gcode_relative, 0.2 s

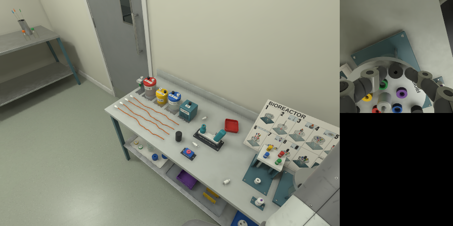R 385 -382 178, 0 0 -100, -64 77 0, 29, tips 0 -28 176, 30 125 156, 0 25 179, -30 125 157. Base. Camera 17 179 878, 67 20 -71, 28 -96 0

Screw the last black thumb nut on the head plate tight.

G91 G1 X0.1 Y-0.7 Z2.5 A0.0 B0.0 C24.5 S36.2
M100 (thumb) 0.0 1.6 0.4
